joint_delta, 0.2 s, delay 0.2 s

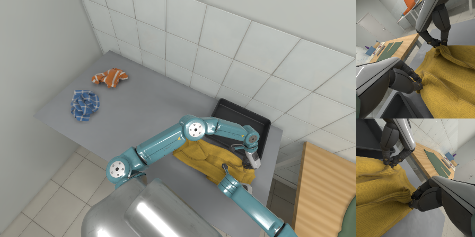R joints 122 15 -111 114 74 -97 140, 501 -91 845, 0 0 -100, 73 -68 0, 0, tips 16 41 125, 22 54 126, 6 48 124. L joints 119 1 -128 51 -18 50 114, 628 -31 845, 0 0 -100, -5 100 0, 0, tips 16 -40 125, 22 -53 126, 3 -46 123. Torso joints 165. Base. Camera 175 56 1692, 33 35 -88, 81 -58 7

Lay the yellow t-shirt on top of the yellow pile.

R499507497500496503495531t499482499i499516499m498521501 L479501544486443511525532t499517499i499481499m502476502 B500500500
